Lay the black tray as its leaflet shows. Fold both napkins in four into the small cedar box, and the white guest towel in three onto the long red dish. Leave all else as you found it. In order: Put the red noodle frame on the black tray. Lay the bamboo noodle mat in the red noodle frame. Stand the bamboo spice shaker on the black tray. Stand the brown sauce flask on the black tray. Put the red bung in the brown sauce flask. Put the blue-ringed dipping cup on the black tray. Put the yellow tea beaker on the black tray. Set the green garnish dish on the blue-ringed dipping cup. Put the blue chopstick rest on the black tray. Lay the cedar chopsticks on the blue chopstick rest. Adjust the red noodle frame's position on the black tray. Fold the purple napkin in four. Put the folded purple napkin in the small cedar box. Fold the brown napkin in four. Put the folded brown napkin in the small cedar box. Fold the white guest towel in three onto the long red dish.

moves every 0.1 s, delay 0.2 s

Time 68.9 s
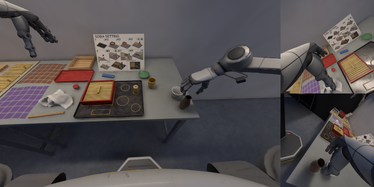C551 R569605334500600500400500504061t512512634i525590636m507590635r489590631e644530272 L403545342500600500506500400104t509510633i525388635m506387635r489387631e349542266 E497550

R500501499t500502500i500498500m500498500r500498500
R500511499t500501500i500499500m499500500r500496500
R500522499t500505500i500497500m500499500
R501527500t500501500i500499500m500499500r500499500
R501525500i500499500m500499500r500499500
R500515499t500505499i500497500m500498500
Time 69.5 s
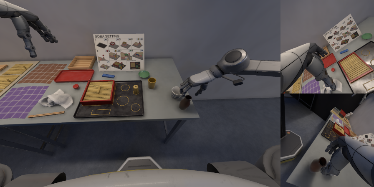C551 R569610334500600500400500504058t513514634i525588636m506589635r489587631e644532273 L403545342500600500506500400104t509510633i525388635m506387635r489387631e349542266 E497550

R500504498501500500500t500501500i500499500m500499500
R500499498t500502500i500499500m500499500
Rt500498500m500499500
Rt500499500
Rm500499500
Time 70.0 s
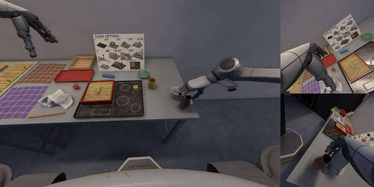C551 R569618334500600500400500504053t513517634i525586636m506587635r489586631e644535275 L403545342500600500506500400104t509510633i525388635m506387635r489387631e349542265 E497550

hold
R499499500
hold
hold
hold
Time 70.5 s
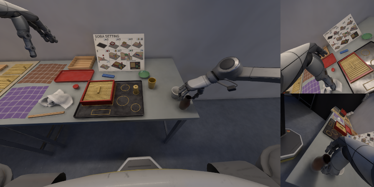C551 R569618334500600500400500504053t513516634i525586636m506586635r489586631e643535275 L403545342500600500506500400104t509510633i525388635m506387635r489387631e349542265 E497550

Rt501503500i500496500m500497500r500497500
Rt501505500i500495500m500495500r500495500
Ri500495500m500495500r500495500
Rt501504500i500494500m500495500r500495500
Rt501504500i500494500m500495500r500495500
Rt501504500i500494500m500495500r500495500
Rt501504500i500494500m500495500r500495500
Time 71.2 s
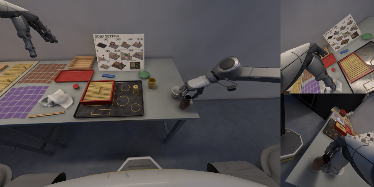C551 R569618334500600500400500504042t514521634i525579636m506580635r489580631e643535275 L403545342500600500506500400104t509510633i525388635m506387635r489387631e349542265 E497550

Rt500499500i500494500m500495500r500495500
Ri500499500m500495500r500495500
Rm500495500r500495500
Rm500498500r500495500
Rt501509499i499494499m500499499r499495500
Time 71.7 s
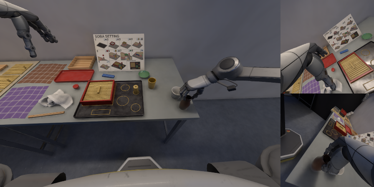C551 R569618334500600500400500504034t514522634i525572636m506572635r489572631e643535275 L403545342500600500506500400104t509510633i525388635m506387635r489387631e349542265 E497550

Rt501514498i499491498m500498499
Rt501512498i499493498
Rt501512498i499492498m500496499
Rt501514497i499490497m500496498
Rt501514497
Rt501514497
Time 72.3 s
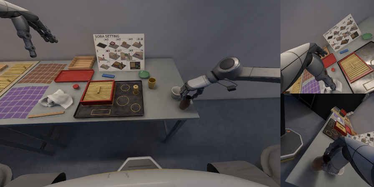C551 R569618334500600500400500504031t514524634i525571636m506571635r488565631e643535275 L403545342500600500506500400104t509510633i525388635m506387635r489387631e349542265 E497550

Rt501514497
Rt501513497
Rt500513497
R500496499t500514497
R500490499t500514497e499494500
R500485498t500514497m500496499e498492500
R499484498t500514497
R500488499t500515497
Rt501517496i499489497m500495498
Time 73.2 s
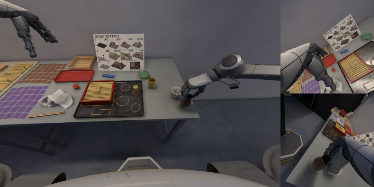C551 R569614334500600500400500504031t514524634i525571636m506571635r488565631e643533274 L403545342500600500506500400104t509510633i525388635m506387635r489387631e349543265 E497550

R500497499t501519495i499488496
Rt501520495m500494498
R500499499t501519495i498487496
R499496499t501519495
R497490499t501519495
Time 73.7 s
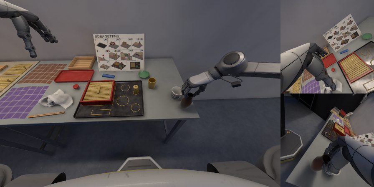C551 R569611334500600500400500504030t514525634i526571635m507571635r488565631e643532273 L403546342500600500506500400104t509510633i525388635m506387635r489387631e349542265 E497550

R494482499t501519495
R491474500t501519495
R487470501t501519495
R482470502t501519496
R475475505t501519496
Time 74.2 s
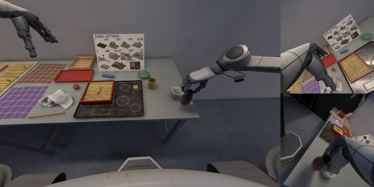C551 R566603334500600501400500504030t514525634i525571635m507571635r488565631e643529273 L403545342500600500506500400104t509510633i525388635m506387635r489387631e349542265 E497550

R469483509t501519495
R466491512t501519495
R465495513t501519495
R464497513t500519495
R464497512t500519495e478497532
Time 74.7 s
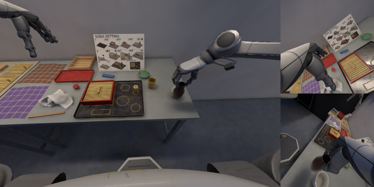C551 R550594339500600500400500504030t514525634i525571635m507571635r488565631e638527283 L403546342500600500506500400104t509510633i525388635m506387635r489387631e349542265 E497550

R465497512t500519495
R465497512t500519495
R465498512t500519495
R465498513t500519495
R465498513t500519495
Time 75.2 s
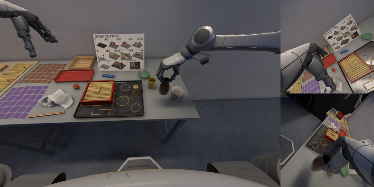C551 R531593347501600500400501504030t514525634i525571635m507571635r488565631e626526300 L403545342500600500506500400104t509510633i525388635m506387635r489387631e349542265 E497550

R465498512t500519495
R465497512t500519495
R465497512t500519495
R465497513t500519495
R466498513t500519495
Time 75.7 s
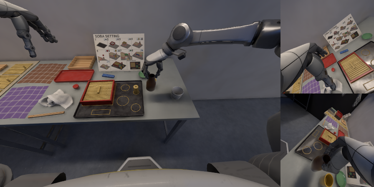C551 R511592354501600500400501504030t514525634i525571635m507571635r488565631e611526314 L403545342500600500506500400104t509510633i525388635m506387635r489387631e349542265 E497550

R466498512t500519495
R466497512t500519495
R466497513t500519495
R466498513t500519496
R466499513t500519496
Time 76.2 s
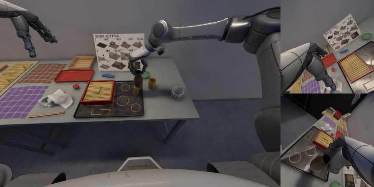C551 R492592362501600500400501504030t514525634i525571635m507571635r488565631e594527324 L403545342500600500506500400104t509510633i525388635m506387635r489387631e349542265 E497550

R466499513t500519495
R469503515t500519495
R474510519t500519495
R480519519t500519495
R486526517t500519495
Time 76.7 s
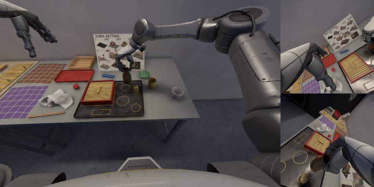C551 R473593370501600500400501503030t514525634i525571635m507571635r488565631e575529331 L403545342500600500506500400104t509510633i525388635m506387635r489387631e349542265 E497550

R492530512t500519495
R498530506t500519495
R501526502t500519495
R502519499t500519495
R501511499t500519495
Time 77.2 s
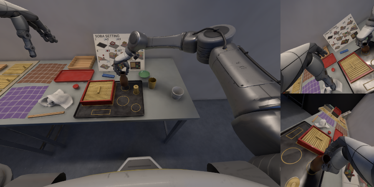C551 R467608377501600500400501503030t514525634i525571635m507571635r488565631e564541334 L403545342500600500506500400104t509510633i525388635m506387635r489387631e350542265 E497550

R501504499t500519495
Rt500519495
Rt500519495
Rt500519495
Rt500519495
Rt500519495
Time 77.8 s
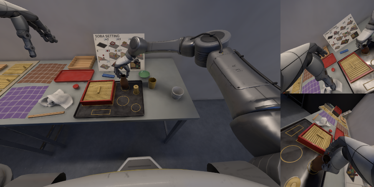C551 R467613377500600500400500504030t514525634i525571635m507571635r488565631e563545334 L403545342500600500506500400104t509510633i525388635m506387635r489387631e349542265 E497550

R503498498t500519495
Rt500519495
Rt500519495
Rt500519495
Rt500519495
R501499499t500519496
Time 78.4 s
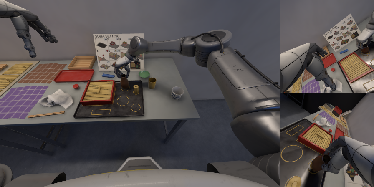C551 R468613377500600500400500504030t514525634i525571635m507571635r488565631e564545334 L403545342500600500506500400104t509510633i525388635m506387635r489387631e349542265 E497550

R501503499t500519496
R500507498t500519495
Rt500519495
R501500499t500519495
Rt500519495
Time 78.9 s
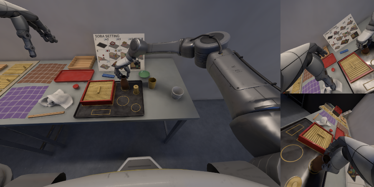C551 R467615377500600500400500504030t514525634i525571635m507571635r488565631e563546334 L403545342500600500506500400104t509510633i525388635m506387635r489387631e349542265 E497550

Rt499519495
Rt499519495
R501500499t499519495
R501501499t499519495
R501501499t499519495
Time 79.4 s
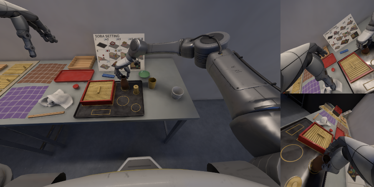C551 R467615377500600500400500504030t514525634i525571635m507571635r488565631e563546334 L403545342500600500506500400104t509510633i525388635m506387635r489387631e349542265 E497550

R501501498t499519495
R502502498t499519495
R501499499t499519495
R501498499t499519496
Rt499519496
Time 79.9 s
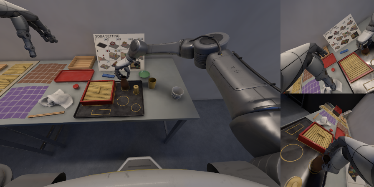C551 R467616377500600501400500504030t514525634i525571635m507571635r488565631e563547334 L403545342500600500506500400104t509510633i525388635m506387635r489387631e349542265 E497550

Rt499519495
Rt499519495
Rt499519495
Rt499518496i499488497
R501499499t499509498i499494499m500497499
Rt500499500i499500500m500500501
Rm500501500r500501500
Ri500501500
Rt500500499m500501500r500502500
Rt500499500i500502500m500502500r500502500
Rt499495500i500506500m500506500r500506500
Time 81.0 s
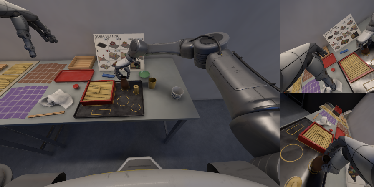C551 R467616377500600500400500504034t514522634i525573636m507573635r488567631e563547334 L403545342500600500506500400104t509510633i525388635m506387635r489387631e349542265 E497550

Rt499493500i500510499m500510499r500512500
Rt499492500i500511500m500512500r500516500
Rt499493500i500510500m500510500r500516500
Rt499497500
Ri500502500
Rt500501500
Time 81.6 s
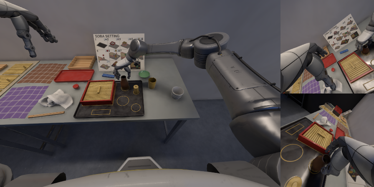C551 R467616377500600500400500504057t512513634i525586636m507586635r488585631e563547334 L403545342500600500506500400104t509510633i525388635m506387635r489387631e349542265 E497550

hold
hold
R501491498t500498500i500502500m500502500r501502500 L498504502500501500500t500498501i500502501m500502500r500502500
R502482498t499495500i500506500m500505500r501505500 L495510506t501495501i500505501m500506500r500506500
R506473498t499492500i500509500m500508500r500508500 L491517509500502500500t501492500i500508500m500509500r500508500
R513470496t498490500i500510500m500510500r500510500 L488522512500503500500t502491500i500508499m500510500r500510500
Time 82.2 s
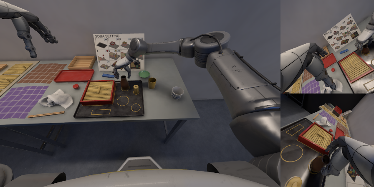C551 R467613377500600500400500504061t512512634i525590636m507590635r489590631e563546334 L402547343500600500505500400103t509509633i525390636m506389635r489388631e349543265 E497550

R527479493t498489500i500510500m500511500r500511500 L486526516501503500500t502490500m500510500r500510500
R541491491499500501500t498489500i500510500m500511500r500511500 L485529518501504501500t502490500i500505499m500510500r500510500
R548498490t499491500i500509500m500510500r500509500 L485531518500504501500t501495500i500505500m500505500r500505500
R549501489r500506500 L485530518500504500500t501496500i500506500m500505500r500505500
R548502489 L483530518501504500500t500499500i500502500m500501500
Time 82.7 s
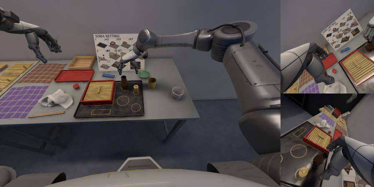C551 R481604374499600501400499504095t510495634i525607636m507607635r489607632e576538332 L394561352500600499499499400074t511493634i525402635m506405635r489404631e348550262 E497550

R548502489 L482531518501504500500t501488500i500506501m500504500
R549502489 L483531518501503500500t500499500i500502500m500501500
R549501489 L484530518501503501500t500493500i500506500m500503500
R549502489 L485531517501504501500t499504500i500499500m500499500
R548502489 L487533515501504501500i500499500m500499500
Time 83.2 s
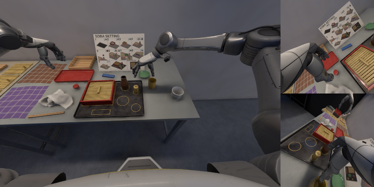C551 R506605369499600501400499504102t509492634i525610635m507611635r489611632e599537324 L384578362501600499491499400062t512487634i525409636m506409635r489408631e348560262 E497550

R548502489 L489535512501505500500m500499500
R549501489 L491536511501505500500
R548502489 L492537509501505501500
R548504490 L493538508501505501500
R547507489 L494538508500505500500
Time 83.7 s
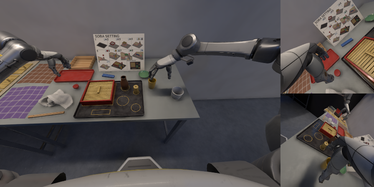C551 R532605364499600501400499504102t509492634i525610635m507611635r489611632e618538311 L377598370500600500482500402065t512489634i525409635m506408635r489408631e350570263 E497550

R545511489 L494537508500505500500
R540515490 L494534507501504500500
R535516491 L494530506501504500500
R527513492 L496523505
R518509494 L498516503500502501500
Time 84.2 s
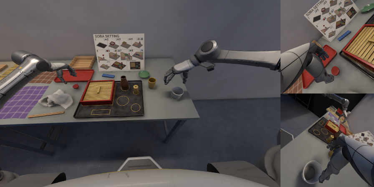C551 R555611359499600500400499504102t509492634i525610635m507611635r489611632e631540297 L373618375500600500473500404065t512490634i525409635m506408635r489408631e353579265 E497550

R510505497 L498508501
hold
L500499499501500500500
hold
hold
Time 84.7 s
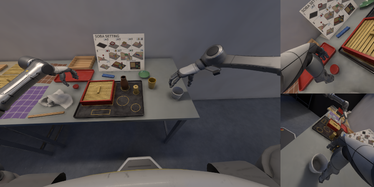C551 R562615357499600500400499504102t509492634i525610635m507611635r489611632e635541292 L372624377500600500470500404065t512490634i525409635m506408635r489408631e354583266 E497550

hold
hold
R499499499 L501498498
hold
hold
R500500499
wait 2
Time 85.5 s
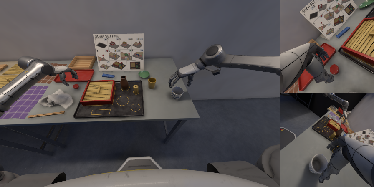C551 R562615357499600500400499504102t509492634i525610635m507611635r489611632e635541293 L372624376500600500470500404065t512490634i525409635m506408635r489408631e354583265 E497550

L500502499t501497500i500503500m500503500r500504500
L500507499t500494500m500502500
L500513499t501479498i500511499m500506499
L500518499t500499500i500502500m500502500
L500521499
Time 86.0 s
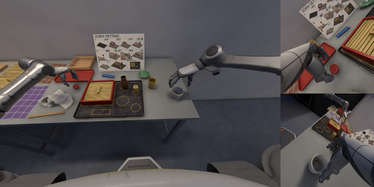C551 R562615357499600500400499504102t509492634i525610635m507611635r489611632e635541293 L372626376500600500470500404060t512487634i525411635m506410635r489411631e354584265 E497550

L499520500500500500500
L499515499
L500509499i500499500
L500504499
hold
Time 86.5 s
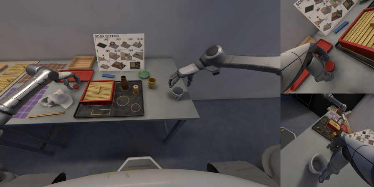C551 R562615357499600500400499504102t509492634i525610635m507611635r489611632e635541293 L372636376500600500470500405056t513485634i525413635m506412635r489412631e356588265 E497550

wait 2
Lt501497500i500503500m500503500r500503500
Lt501495500i500505500m500505500r500505500
Li500505500m500505500r500505500
Lt501496500i500505500m500505500r500505500
Lt501496500i500505500m500505500r500505500
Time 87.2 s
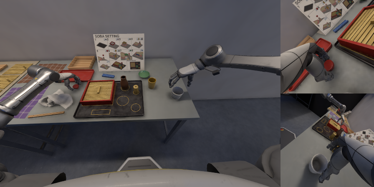C551 R562615357499600500400499504102t509492634i525610635m507611635r489611632e635541293 L372637377500600500470500404052t513483634i525415635m506415635r489414631e357589265 E497550

Lt501496500i500505500m500505500r500505500
Lt501496500i500505500m500505500r500505500
Lt501496500i500505500m500505500r500505500
Lt500501500i500501500m500505500r500505500
Lm500502500r500505500
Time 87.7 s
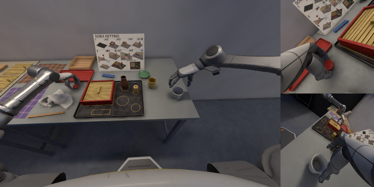C551 R562615357499600500400499504102t509492634i525610635m507611635r489611632e635541293 L372637377500600500470500404038t514477634i525423636m506423635r489423631e357589265 E497550

Lt501494499i500503499m500500499r500504500
Lt501489498i500505499m500500499
Lt501492499i500504499
Lt500493499i499505499m500502500
Lt500493499
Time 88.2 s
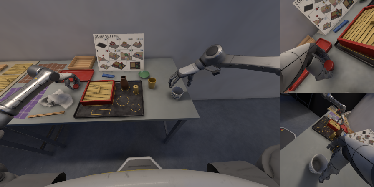C551 R562615357499600500400499504102t509492634i525610635m507611635r489611632e635541293 L372637377500600500470500404036t514477634i525424635m506425635r489430631e357589265 E497550

Lt500493499
Lt500493499i500506499
Lt500493499
hold
L500498499
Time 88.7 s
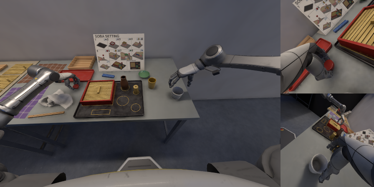C551 R562615357499600500400499504102t509492634i525610635m507611635r489611632e635541293 L372637377500600500470500404035t514476634i525424635m506426635r489430631e357589265 E497550

L500496499
L501492499t501492499
L501489499t501492499
L500487499t501492499i499506499m500502499
L500487499t501492499
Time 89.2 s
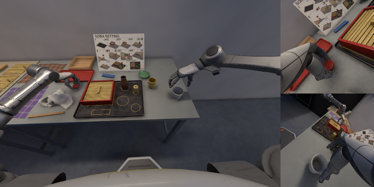C551 R562615357499600500400499504102t509492634i525610635m507611635r489611632e635541293 L372636377500600500470500404035t514476634i525424635m506426635r489430631e356588265 E497550

L501488499t501491498
L501491499t501491499
L500494499t501491498
Lt501491498
hold
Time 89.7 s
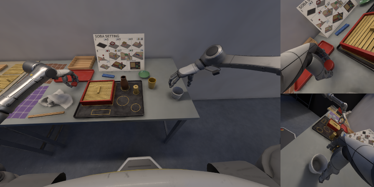C551 R562615357499600500400499504102t509492634i525610635m507611635r489611632e635541293 L372630377500600500470500404035t514476634i525424636m506426635r489430631e355586265 E497550

hold
L502493499t501491498i499507498
L505486498500501500500t501491498
L508478498t501491498
L510472497500502500500t501491499
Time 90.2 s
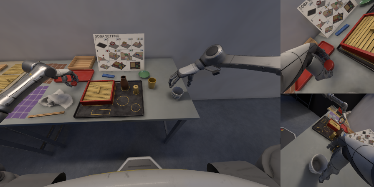C551 R562615357499600500400499504102t509492634i525610635m507611635r489611632e635541293 L372629376500600500470500404035t514476634i525424636m506426635r489430631e355585265 E497550

L512467497500502499500
L515465498500503499500
L521468498500503500500
L528474498500503500500
L533482498
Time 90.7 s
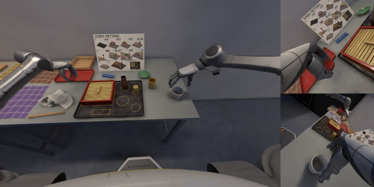C551 R562615357499600500400499504102t509492634i525610635m507611635r489611632e635541293 L378614376500600500467500406035t514476634i525424635m506426635r489430631e354579267 E497550

L537489499499502500500
L539494499499503500500
L538495500500503500500
L538496499500502499500
L538494499500502499500
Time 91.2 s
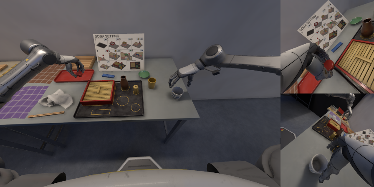C551 R562615357499600500400499504102t509492634i525610635m507611635r489611632e635541293 L396605376500600500463500407035t514476634i525424635m506426635r489430631e356578273 E497550

L539495499500503499500
L539495499500503500500
L539496499500502500500
L538495499501502500500
L538495499501503500500
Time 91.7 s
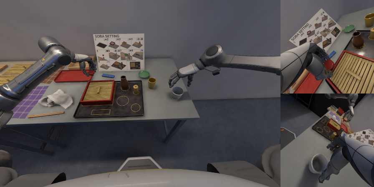C551 R562615357499600500400499504102t509492634i525610635m507611635r489611632e635541293 L417603376500600499458499409035t514476634i525424635m506426635r489430631e362581282 E497550

L538495499500503499500
L538496499
L538496499500502500500
L538495499500503500500
L538495499
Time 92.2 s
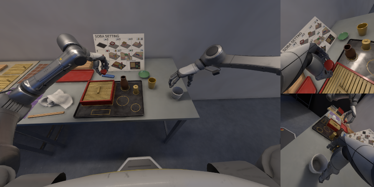C551 R562615357499600500400499504102t509492634i525610635m507611635r489611632e635541292 L438601376501600500455500411035t514476634i525424635m506426635r489430631e371583292 E497550

L538497499500501500500
L537499500501502500500
L533503500
L527506500
L516510499
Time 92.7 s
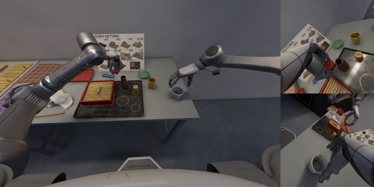C551 R562615357499600500400499504102t509492634i525610635m507611635r489611632e635541292 L459600376500600500451500413035t514476634i525424635m506426635r489430631e383584303 E497550

L506512498
L500507499
L498502499
hold
hold
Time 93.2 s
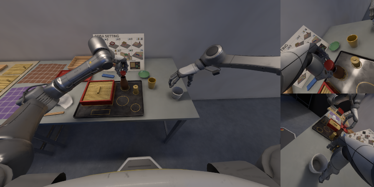C551 R562615357499600500400499504102t509492634i525610635m507611635r489611632e635541292 L467605377500600500451500413035t514476634i525424635m506426635r489430631e389587305 E497550

hold
hold
hold
L498499499
hold
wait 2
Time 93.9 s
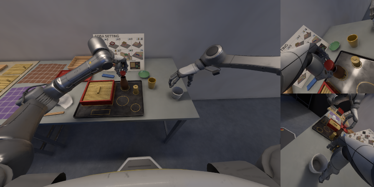C551 R562615357499600500400499504102t509492634i525610635m507611635r489611632e635541292 L467605377500600500451500413035t514476634i525424635m506426635r489430631e388587305 E497550

L499503498
L499506498500499500500
L499506498
L498505499
L499503499
hold
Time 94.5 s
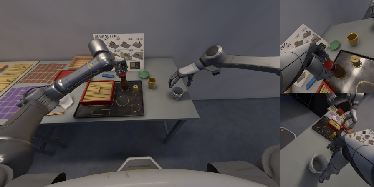C551 R562615357499600500400499504102t509492634i525610635m507611635r489611632e635541292 L467607376500600500452500412035t514476634i525424635m506426635r489430631e388589304 E497550

hold
L499499498
hold
L499501499
L499502499
L499502499
